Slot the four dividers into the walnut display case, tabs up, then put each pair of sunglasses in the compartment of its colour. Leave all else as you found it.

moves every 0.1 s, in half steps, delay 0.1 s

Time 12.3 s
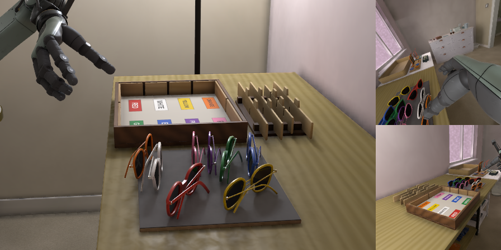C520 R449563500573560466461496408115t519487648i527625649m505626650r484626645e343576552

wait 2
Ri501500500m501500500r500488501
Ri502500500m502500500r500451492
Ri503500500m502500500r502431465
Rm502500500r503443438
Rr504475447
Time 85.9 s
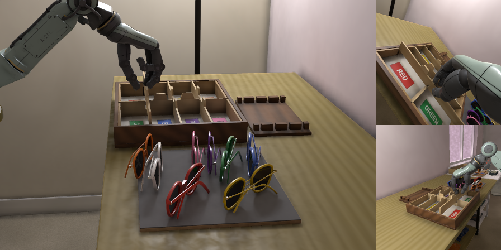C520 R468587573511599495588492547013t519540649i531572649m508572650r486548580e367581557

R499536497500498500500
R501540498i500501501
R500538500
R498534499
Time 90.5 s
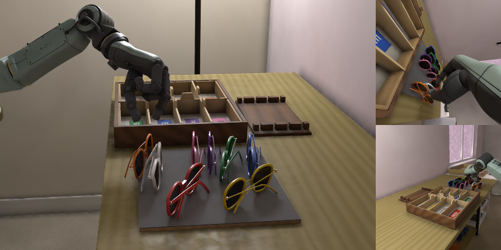C520 R477588508501573431597482483011t520532648i521574649m508552589r486548579e366581556

R500528494m500500501
R500514500498500499500t500502501m500500501r500500501
Rt500501500i500499500
Rt500505499i501495499m500500498r500500498
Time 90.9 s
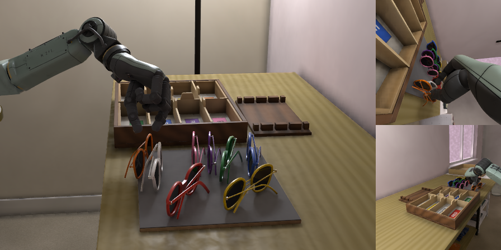C520 R477591507501571430597481483009t520535649i521574650m508552590r487548580e365582557

Rt500502500i500501500m500501500r500501500
R500508500t500503500i500498500m500500501r500500501
R501522496501502498500t500503500i500497500m500500501r500500501
R503528497499504497500t499504500i500496500
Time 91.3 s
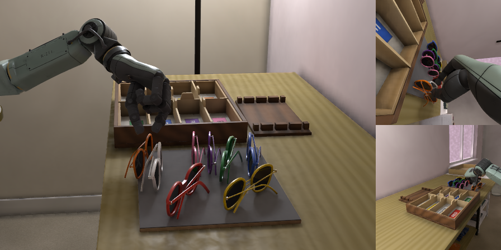C520 R477593507501571430597481482005t520538649i521572650m508553590r487549580e365582557

R503524499t500504500i501496500
R500516500500500500500t500504500i501496500
Rt500504500i500496500
Rt500504500i500496500
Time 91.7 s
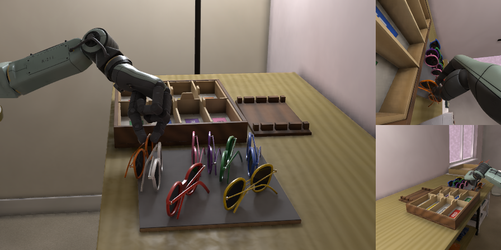C520 R477597507501571429596480481000t520543649i522567650m508553590r487549580e364582557

Rt500504500i500496500
Rt500501500i500499500
Rt500504498i501495498m500500499r500500499
R500494500t501508497i502492497m500499496r500500496
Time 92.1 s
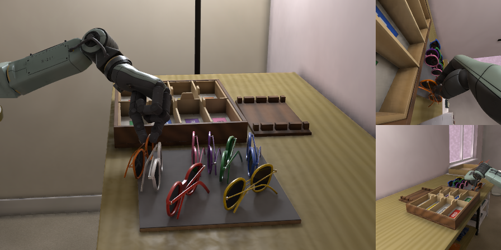C520 R477597507501571429596480481000t519545649i522565651m508553590r487549580e364582557

R500484500t501510496i502491496
R500464500t501509497m500500496r500500496
R500442500i501491497m500500496r500500497
R500432500m500500496r500500497
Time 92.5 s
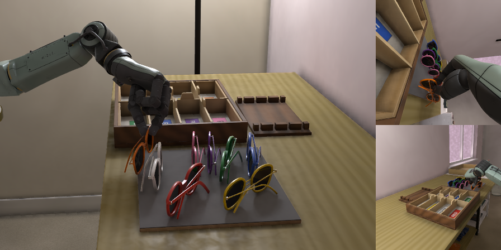C520 R477591507501571430596480481000t520547648i523564650m508552585r487549575e365582557

R500436500m500500496r500500497
R500456500m500500496r500501497
R500482500
R500496500m500500497r500501497
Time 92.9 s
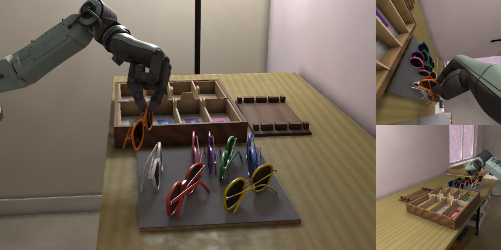C520 R477580507501571430596480481000t520546648i522564650m508552579r487549571e370581556

hold
Rm500501498r500501498
R503492505
R504478514m500502499r499502499
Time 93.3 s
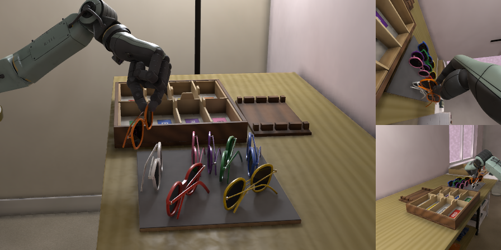C520 R477579507501571430596480481000t520546648i522564650m508553577r487551568e371581556

R512474535500496500500
R521482566500494500500
R526492588500492500500
R529496598500492500500
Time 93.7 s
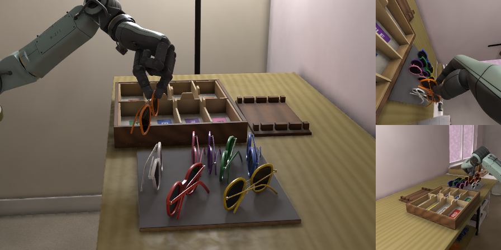C520 R481575517503571429597480484000t520546648i522564650m508554576r486552568e374581557

R530498600500492500500
R530500600502492501500
R530498600502490501500
R530498600500490500500
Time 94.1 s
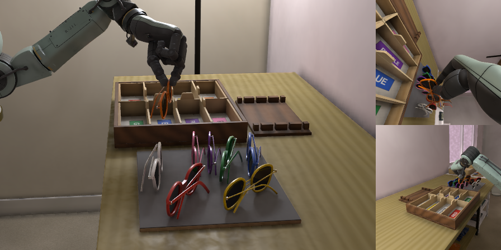C520 R488575540508571430598480490000t520546648i522564650m508554576r486552568e379580561

R530498600500492500500
R530500600502492501500
R530500600502490501500
R530498600502490501500
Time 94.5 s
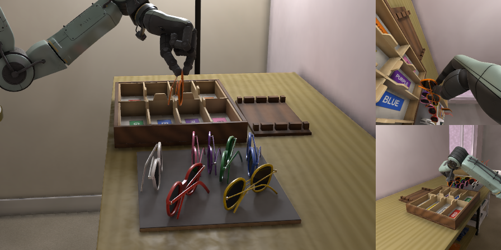C520 R495574565513571430598480498000t520546648i522564650m508554576r486552568e389577570

R530498600502490501500
R530498600500490500500
R530498600500490500500
R530498600502490501500
